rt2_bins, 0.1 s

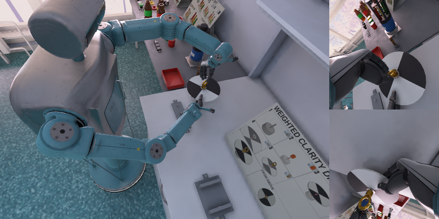R 556 200 51, 30 95 1, 0 1 -100, 0, tips 15 36 123, 21 49 124, 4 50 124. L 570 268 139, 12 -22 -97, 47 -85 25, 13, tips 15 -33 125, 21 -61 125, 4 -61 125. Base. Camera 346 -426 825, 1 56 -83, 100 7 5

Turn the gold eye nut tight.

0 128 128 128 128 128 128 255 128 128 128 128 128 128 128 128 128 128 128 128 128 128 128 220 128 128 128 128 128 128 128 128 128 128 128 128
